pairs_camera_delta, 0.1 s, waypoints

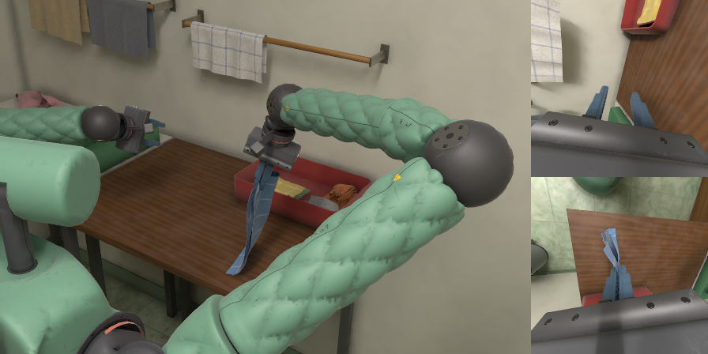R -12 14 1365, -28 77 57, -91 -40 9, 2. L -288 -115 1623, 49 5 87, -27 96 10, 40. Camera 903, 2 -88 -48

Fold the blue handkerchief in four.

R: position x=-6 y=-11 z=+0 rotation rx=-0.6 ry=-1.6 rz=-4.3 grip=+1 | L: position x=-6 y=-12 z=+13 rotation rx=+3.4 ry=+1.3 rz=-2.3
